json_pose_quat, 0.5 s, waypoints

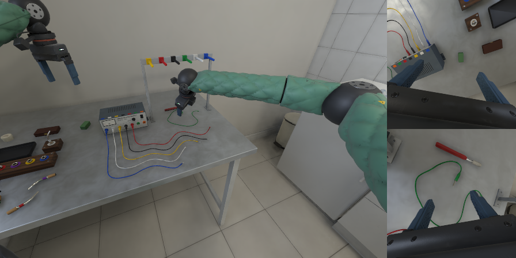R 834 265 69, 42 25 -87, 89 -30 34, 75. L 593 661 260, 0 0 -100, 0 100 0, 110. Camera 145 30 465, 78 21 -59, 26 -97 0
{"right": {"position": [0.834, 0.265, 0.069], "rotation": [0.030, 0.767, 0.589, 0.252], "gripper": 0.075}, "left": {"position": [0.593, 0.661, 0.260], "rotation": [0.001, 0.001, -1.000, 0.000], "gripper": 0.110}}

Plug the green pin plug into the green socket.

{"right": {"position": [0.860, 0.280, 0.031], "rotation": [-0.026, 0.874, 0.438, 0.208], "gripper": 0.043}, "left": {"rotation": [0.000, 0.001, -1.000, 0.000]}}
